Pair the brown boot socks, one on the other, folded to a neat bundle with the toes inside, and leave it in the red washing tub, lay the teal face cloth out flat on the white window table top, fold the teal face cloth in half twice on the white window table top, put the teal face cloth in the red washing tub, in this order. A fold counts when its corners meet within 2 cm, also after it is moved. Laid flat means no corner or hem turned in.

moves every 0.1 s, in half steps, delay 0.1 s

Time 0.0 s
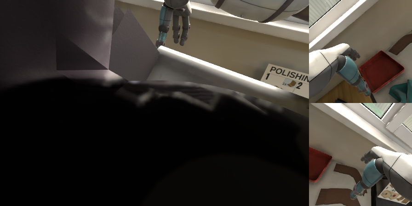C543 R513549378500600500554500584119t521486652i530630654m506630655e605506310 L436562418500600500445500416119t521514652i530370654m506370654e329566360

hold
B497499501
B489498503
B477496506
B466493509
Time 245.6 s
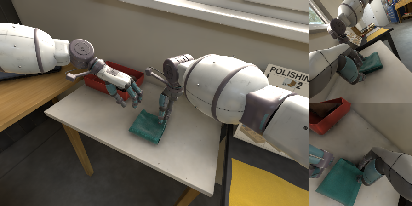C543 R517623362482588455532548582020t521538653i530578655m505578655e561533261 L481609364536593491410537522032t521468653i530416655m506416654e342545328

R508476507521476494500
R508474497525474493500
R508476494526474495500e541486461
R505482494526474498500e539490459
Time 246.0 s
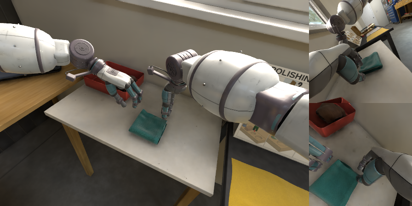C543 R519618365492593465520535591020t521538653i530578655m505578655e566530257 L481609365536593491410538522032t521468653i530416655m506416654e342545328

R505488496526474498500e534498456
R505490496527476499500e532504453
R506492495527476502500e531506451
R508498494525476503500e529508452
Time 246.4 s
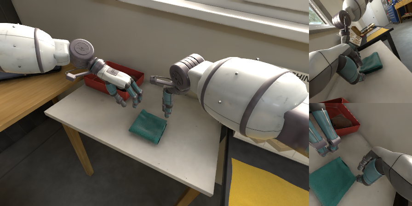C543 R521614365500599484502516599020t521538653i530578655m505578655e573529248 L481608365536593491410538522032t521468653i530416655m506416654e342545328

R508496494526476505500
R508496494526474505500
R509496495526474505500
R509498495526476508500
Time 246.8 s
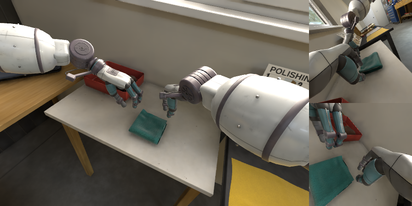C543 R522614365499600504483496598020t521538653i530578655m505578655e579531238 L481609364536593491410537522032t521468653i530416655m506416654e342545328

R508500494526476510500
R506498495526474510500
R508498497524476512500
R509500498520480510500
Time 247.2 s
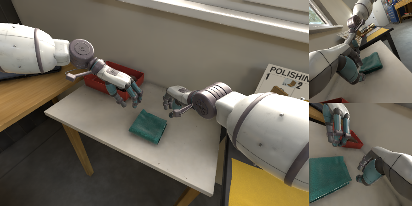C543 R524613365491597522465476591020t521538653i530578655m505578655e583531230 L481609364536593491410537522032t521468653i530416655m506416654e342545328

R509500498513486507500e505490494
R504498499509490505500e500514487
hold
R500500500
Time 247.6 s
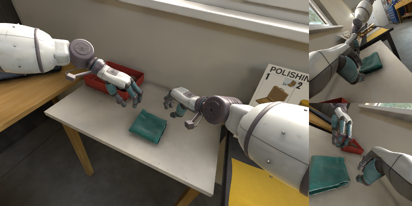C543 R525612365483593532457464583020t521538653i530578655m505578655e584529228 L481609365536593491410537522032t521468653i530416655m506416654e342545328

hold
hold
hold
R492506503500494500500t500502500i500499500m500498500 L514510499498510494500t500498500i500501500m500501500
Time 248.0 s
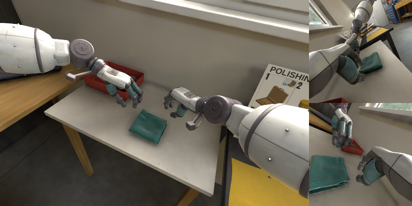C543 R525612365482593532457463582020t521538653i530578655m505578655e584530227 L481609364536593491410537522032t521468653i530416655m506416654e342545328

R485512507500486500500t500503500m501499500 L529522498497518487500t500495500i500504500m500505500
R479520509501482502500t501511497i499494498m501496498 L537536499495524484500i500505500
R479518512503480500500t500501500i500498500m500498500 L541532501492524483500t501493498i500504499m500502499
R479520509500480500500t500505498i500497499m500498499 L545528496492522483500t500499500i500501500m500501500e579540497
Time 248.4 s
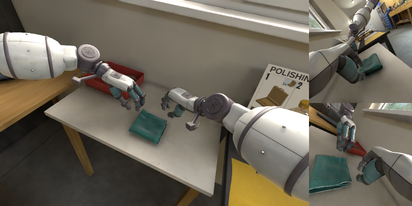C543 R522614366480593531450463578014t522542653i530576654m506576654e581538227 L486612364542589484416545531024t521464653i530419655m506420654e350553327

R481518505500482500500t501510497i500494498m500497499 L544524491492518483500t500496499i500503499m500502499e574532498
R487516500501486502500t500498500i500501500m500501500 L537518489495512486500t501489497i500508498m500505499
R490514497501490502500t500501500i500499500m500499500 L530512490495508491500t500502501i500500501m500500501
R495512496500494500500t500505499i500496500m500498500 L518508494i500497501m500498501
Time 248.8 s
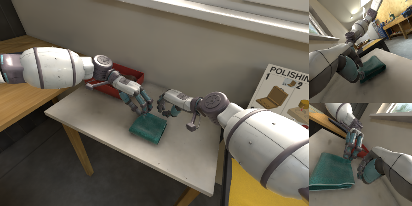C543 R518618367475593529440462571003t522549650i530571653m506574653e576547229 L496617362550582473428557539014t522458652i530424653m506423653e366560326

R496516498i500494499m500497499 L508510497499500498500t499507502
R496518498t499492502i500504501m500502501 L500514500t499504501
R497514500t499489503i500507502 L498514501t500501500
R502508499 L498508501t500501500
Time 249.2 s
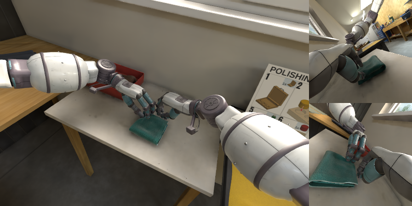C543 R517622366474593528438462569000t522550651i530569653m506573653e574550230 L498619361551581471429559539021t521463653i530421654m506421654e369563325

R502504499
hold
Lt500503500
hold
R500502500 Lt500503501
R500504500 L502502499t500503501
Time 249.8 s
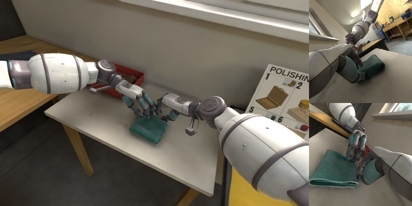C543 R517623366475593528438462569013t521541653i530575655m506575654e574551229 L498620361551581471429559539020t521462653i530421654m506421654e370563325

hold
R500504500t500499500 L500504500t500503501
Lt500504501
Rt500498501
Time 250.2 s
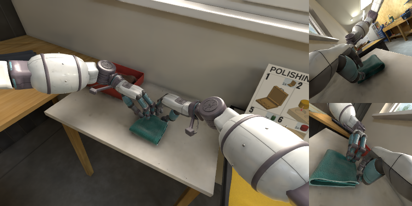C543 R517623366475593528438462569013t521542653i530575655m506575654e574551229 L498620361551581471429559539021t521462653i530421654m506421654e370563325

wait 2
R501502502 Lt500505501
R504504499t501497500
R510504497
R514502495
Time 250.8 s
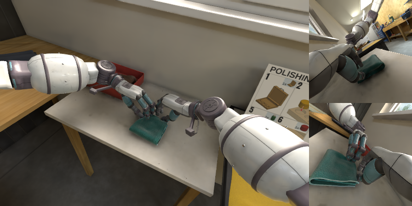C543 R517623366475593528438462569012t522542653i530575655m506575654e574551229 L498620361551581471429559539021t521462653i530421654m506421654e370563325

R514502495 Lt500506501
R514504495t499496501
R512504496
R508502497
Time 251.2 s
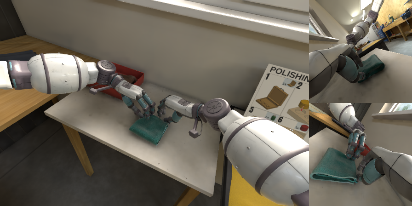C543 R520623365475593528438462569012t523542653i530575655m506575654e574552228 L498620361551581471429559539021t521463653i530421654m506421654e370563325

Rt498495502
Rt498494502
hold
R503502500 Lt501506501
R508490501500504500500t497493501
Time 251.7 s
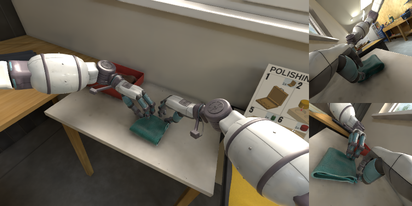C543 R520623364475593528438462569012t522542653i530575655m506575654e575552227 L498620361551581471429559539021t521463653i530421654m506421654e370563325

R517474502502508499500
R521464501503514500500
R520462497504518502500t501502499
R518466497504518502500t501504499e527462479
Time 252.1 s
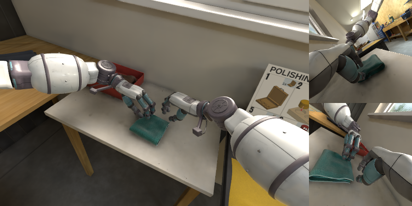C543 R524618364477592531444461573019t520536654i530575655m506575654e578548225 L498620361551581471429559539023t522464653i530421654m506421654e370563325

R516472498504516502500t501504499e522462486 Lt500504501
R509486498e512480493
hold
hold
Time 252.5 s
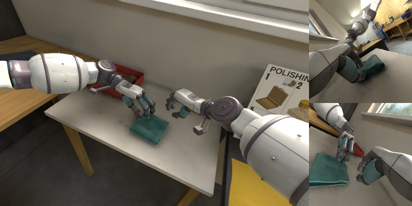C543 R527613364479591535451459577015t521540653i530575655m506575654e582541222 L498620361551581471429559539023t522464653i530421654m506421654e370563325

Lt500504501
hold
hold
R496502501493508498500t500498500i500503500m500503500e507470515 L496500501
R492504503488514494500e510442530 L492498503t500503500
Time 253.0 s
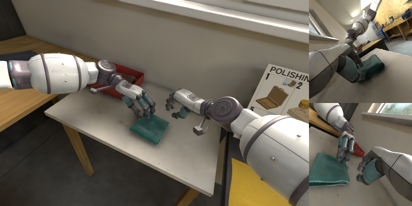C543 R527613364479591535451459577015t521540653i530575655m506575654e582542222 L498620361551581471429559539022t522464654i530421654m506421654e370563325

R491500505487516493500e508438534 L489494506
R491502502484516492500e504458528 L488494504
R494502502484518492500t501499500e498490517 L488494504t500498500
R495502504482522493500 L485490504501498502500t500497500
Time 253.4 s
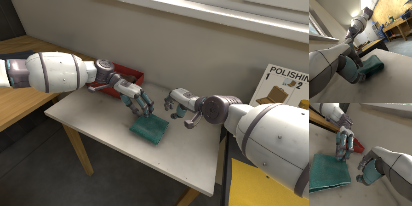C543 R525614364486595527458469586019t521538653i530578655m506578654e584531228 L496619362551581471429559539025t521467654i530421654m506421654e368562325

R495504504481524492500 L482488503504494505500
R492500503478526492500 L480486503503490508500
R491502502477528493500 L474488502503488508500
R492502503478528494500 L474488502502488506500
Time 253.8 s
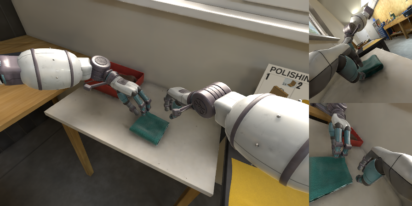C543 R524614364495599515473484595020t521538653i530578655m506578654e581534231 L492617363550583475426556537022t521464654i530421654m506421654e362561325

R494504502478528494500 L476488501502488506500
R492504503476526496500 L477488503503488508500
R492504503478526497500 L477486503503488508500
R494504502478526497500 L477486503503488508500e460472503
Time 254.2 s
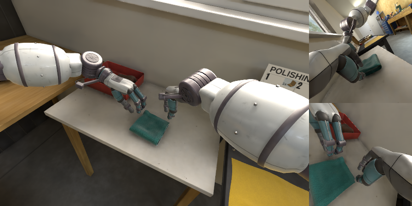C543 R523615364499600498492502600020t521538653i530578655m506578654e577535238 L487615364547586481420551531022t522464654i530421654m506421654e352557325

R493504501477526500500 L476488501503488508500e461470502
R494506502476526501500 L475486504503488508500e463472501
R494506502477526503500 L476488501502490506500e464476500
R496508501477526503500 L476488501502488506500
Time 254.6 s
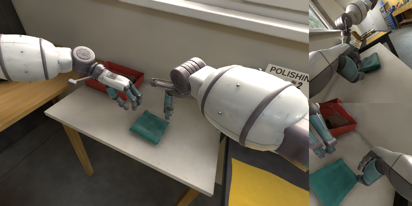C543 R522616364497598481512519597020t521538653i530578655m506578654e572534246 L481612364543589488414545525022t521464654i530421654m506421654e343551325

R497508502477526503500 L476486501502486509500
R495516504476526506500 L472482499502486509500
R498524504478524507500e468504537 L468482494502484509500
R498526504481522507500 L470484493502482509500
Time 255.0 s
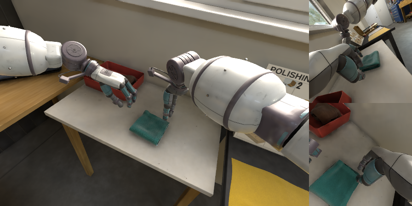C543 R520618363488593466530536588020t521538653i530578655m506578654e566535254 L476609365539592493410539517022t521464654i530421654m506421654e335545325

R498520504484518505500 L476484496501486507500
R500516500488512504500 L485490497501492504500
hold
R501500502
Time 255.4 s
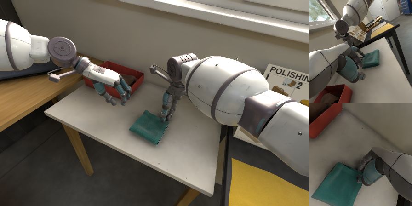C543 R520623363478587456539549578020t522538653i530578655m506578654e561537260 L470606364534594498406534508022t521464654i530421654m506421654e328537325

hold
L500500500
R496500498
R492500493502498499500
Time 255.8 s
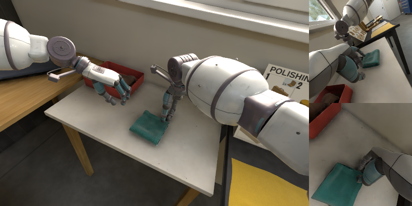C543 R520623364478587456539549578020t521538653i530578655m506578654e561537260 L470606364534594498406534508022t521464654i530421654m506421654e328537325

R491502489
R493500485500502500500
R494500482500504500500
R494500482500504500500
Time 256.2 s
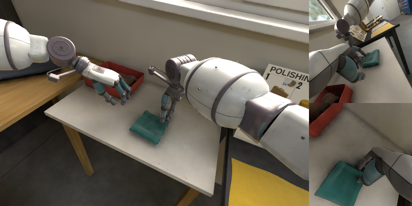C543 R518623361479588457540548578020t522538653i530578655m506578654e562537258 L470606364534594498406534508022t521464654i530421654m506421654e328537325

R494502482500506500500
R494500482500508500500
R496500485498506501500
hold
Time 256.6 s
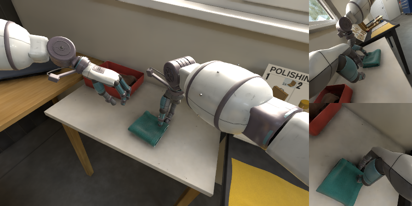C543 R516623357477588458543548576020t522538653i530578655m506578654e564538255 L470606364534594498406534508022t521464654i530421654m506421654e328537325

hold
R501500502500502500500
R506500508500512500500
R511500514500522500500
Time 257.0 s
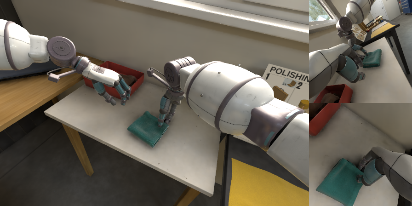C543 R517623357475588458545548575020t522538653i530578655m506578654e564538255 L470606364534594498406534508022t521464654i530421654m506421654e328537325

R515500513500530500500e498496504
R519500508502532499500
R520498503500534497500
R518500497500534497500
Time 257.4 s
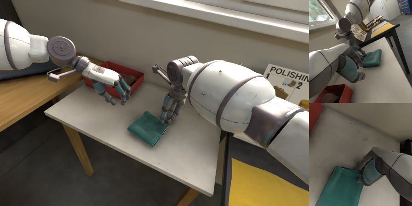C543 R520623360467588465560548564020t522538653i530578655m506578654e564538255 L470606364534594498406534508022t521464654i530421654m506421654e328537325

R515500496502534499500
R514500495502534499500
R514500492502534499500
R513500490500534497500e509500488
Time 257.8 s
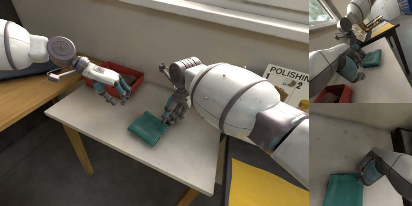C543 R523623359460588476575547546020t522538653i530578655m506578654e565539253 L470606364534594498406534508022t521464654i530421654m506421654e328537325

R512502486500534497500e508498491
R509500485500532497500
R507500482500532497500
R504500482499532498500
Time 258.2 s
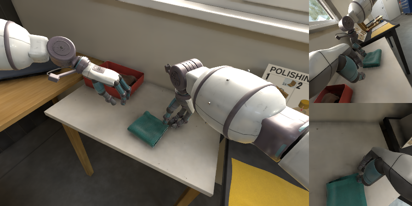C543 R525623357456589487585545526020t522538653i530578655m506578654e567540250 L470606364534594498406534508022t521464654i530421654m506421654e328537325

R498502481500528500500
R495502484500522500500
R488502494500512500500
R484500505
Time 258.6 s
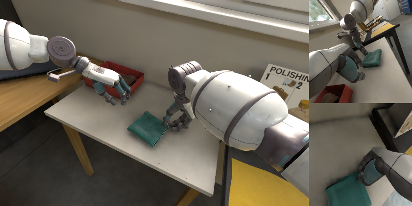C543 R524623354455589496589545509020t522538653i530578655m506578654e568542247 L470606364534594498406534508022t521464654i530421654m506421654e328537325

R480500510
R481500512
R487500510
hold
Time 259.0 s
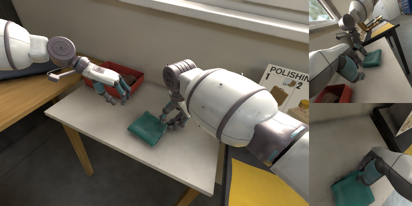C543 R521623356455589496589545509020t522538653i530578655m506578654e566543249 L470606364534594498406534508022t521464654i530421654m506421654e328537325

hold
hold
R518498494e511490491
R535492486499500498500e521484484
R544480479500498490500
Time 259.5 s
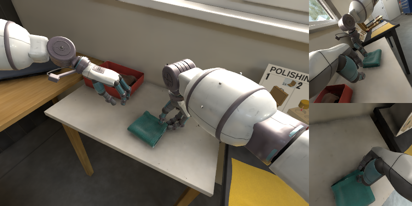C543 R522623355455589496589545509020t522537653i530578655m506578654e566542249 L470606364534594498406534508022t521464654i530421654m506421654e328537325

R540472477503494480500
R534470482504494479500
R523478484502496483500
R511490491500498490500
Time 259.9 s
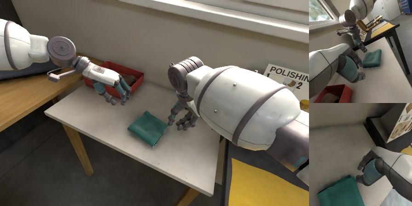C543 R531618351465594496593535512020t522538653i530578655m506578654e572538245 L470606364534594498406534508022t521464654i530421654m506421654e328537325

R503496498
hold
hold
R481496502501500494500t500498500i500502500m500502500 L489494499500492503500t500501500i500498500m500498500
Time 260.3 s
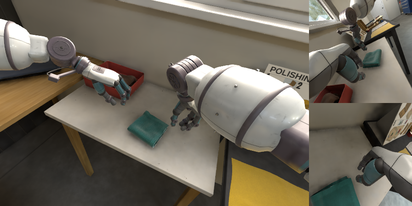C543 R532617350470595496594531513020t522538653i530578655m506578654e572537245 L470606364534594498406534508022t521464654i530421654m506421654e328537325

R458492502501500489500t500495500i500505500m500505500 L478488497499484506500t500505500i500495500m500495500
R436488502502500483500t500492500i500508500m500508500e474496538 L465482497500478510500t500508499i500492500m500492500e467442503
R421486503503500478500t500490500i500510500m500510500e465496550 L458480495500474513500t500510499i500490500m500490500e464430503
R412484504504498476500t500490500i500510500m500510500e454500558 L454474495498470514500t500511500i500489500m500489500e462432497
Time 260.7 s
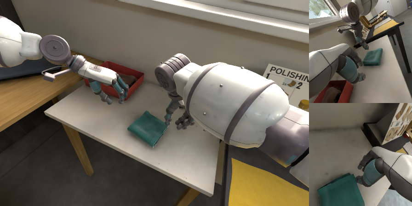C543 R525615350477597497596524513030t521533653i530583655m506583654e569537249 L466604363530595501405530498031t521468653i530416654m506416654e323530325

R413488502502498476500e447506559 L451476492497468512500t500511500i500489500m500489500e460448488
R427494501501498479500e451506551 L454478490497468510500t500511500i500489500m500489500e460468481
R443502501501500484500e458508540 L456484489496466508500t500511500i500489500m500490500
R460512501501500489500e468510527 L459488486498464507500t500511500i500490500m500490500
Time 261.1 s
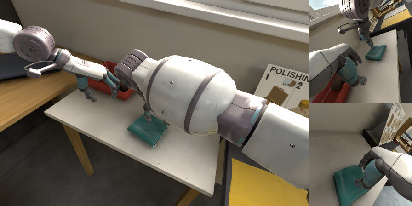C543 R508613350494600499599506515049t521523653i530593655m506593654e559537261 L455599362521598505405521475059t521481653i530402654m506402655e315519323

R474516502e475510517 L461490482498464504500
R487522500500500497500e483510508 L464492480500464503500
R492524499 L464494480500466503500
R496526498 L467496480500468500500
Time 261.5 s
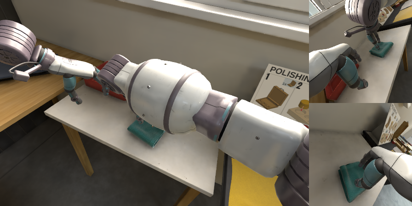C543 R502616351499600500599501515049t521523653i530593655m506593654e554539265 L446597359515598508415518451079t521492653i530392654m506392655e306521316

R500524500 L472498484500470500500
R501518502 L480500487500478500500
R500512500 L487498490500486500500
R500506500 L494500495501492502500
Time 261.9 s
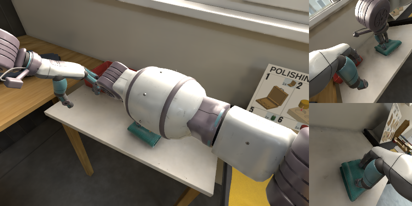C543 R502621351499600500599501515050t521523653i530593655m506593654e552542265 L440596355514598511427518434079t521492653i530392654m506392655e302523311

L499500498
hold
hold
hold
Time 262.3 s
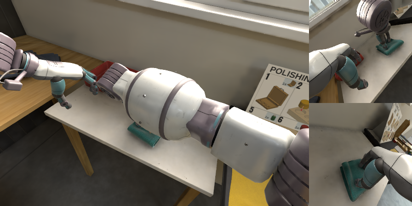C543 R502622351499600500599501515050t521523653i530593655m506593654e552542265 L439596354513598512430517431080t521492653i530392654m506392655e302524311

R500502500
Rt500499500
hold
R500502500m500501500
R500504500
hold
Ri499500499
hold
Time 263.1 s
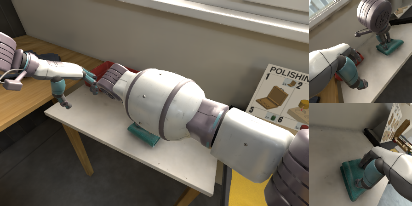C543 R502622351499600500599501515050t521523653i529593654m506593654e552543265 L439596354512598512429517431080t521492653i530392654m506392655e302524311

Rm500500501
hold
hold
Rt501500500
Ri501500501
R500504500
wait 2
Rm500501500
Rt500500501
hold
R500502500500498500500
R500502500500488500500t500499500m500501500
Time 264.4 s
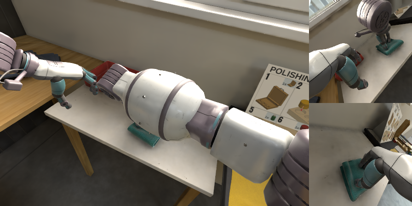C543 R502622351499600500599501515050t521523654i530593655m506593655e552543265 L439596354512598512429517431080t521492653i530392654m506392655e302524311

R500504497500478500500
R499502496500470500500
R498502494500464500500i500499500
R496502495500462500500
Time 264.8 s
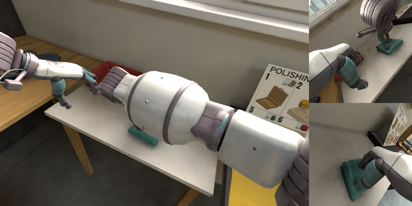C543 R502622350500600500596500529050t522523654i530593655m506593654e555541263 L439596354512598512429517431080t521492653i530392654m506392655e302524311

R497504492500462500500
R498502494501462502500t499499499
R498502494501462502500m499500500
R495502494501460502500
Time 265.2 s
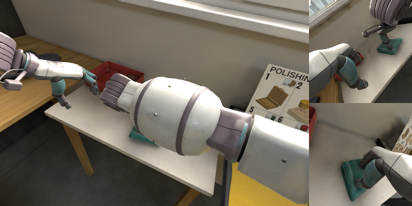C543 R501622349501600500584500554050t522523653i530593655m506594654e561538259 L439596354513598512429517431080t521492653i530392654m506392655e302524311

R497504492498460501500
R497502492498462501500
R497502492501462502500t499500500m501500500
R497504492501462502500
